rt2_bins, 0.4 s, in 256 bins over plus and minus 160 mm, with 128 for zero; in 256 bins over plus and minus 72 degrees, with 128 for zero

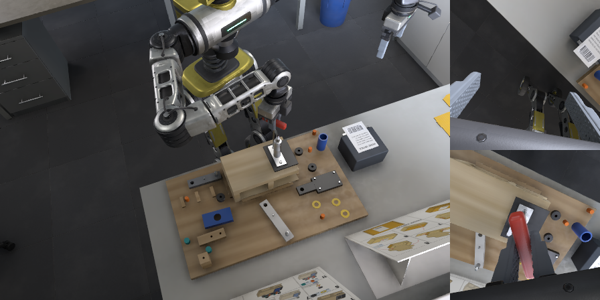R 383 -91 255, 0 0 -100, -28 96 0, 16. L 431 363 310, 1 0 -100, 17 -99 0, 110. Base. Camera 833 -533 1109, -47 27 -84, 62 78 -10

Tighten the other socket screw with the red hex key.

0 127 128 127 127 128 39 229 128 128 128 128 128 128 0 128 128 128
